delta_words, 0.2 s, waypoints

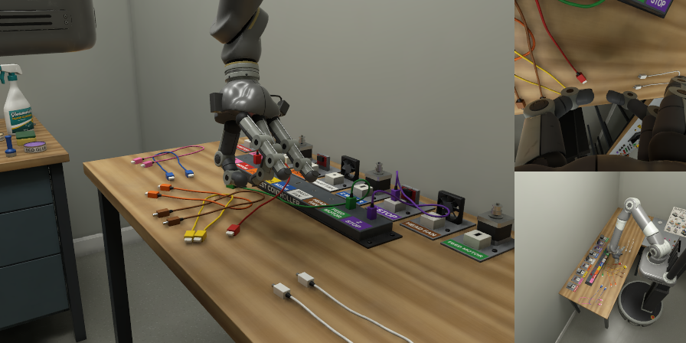R -17 286 793, 5 93 -37, 62 -32 -72, 19, tips 0 -22 158, 30 119 162, 0 20 160, -30 125 157. Base. Camera 378, 0 31 95, 100 1 0

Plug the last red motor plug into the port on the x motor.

R left 23 down 8 near 6 tipnear 2 ccw 9 tipleft 12t500500500i500503497m500500500r500500500 B500500500
